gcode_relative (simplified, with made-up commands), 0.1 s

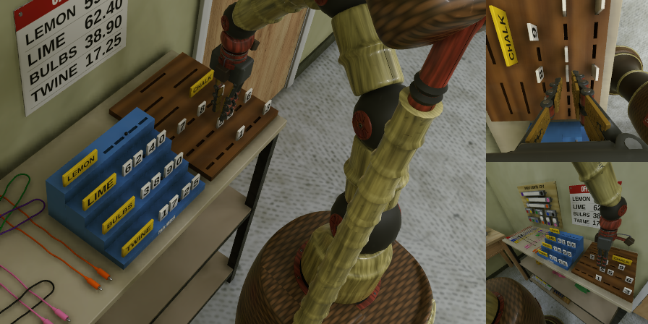R 551 -147 87, 0 1 -100, -97 -22 0, 18. Camera -227 766 1302, 39 -52 -76, -66 -73 17

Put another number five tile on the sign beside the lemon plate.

G91 G1 X-0.3 Y-0.9 Z-0.4
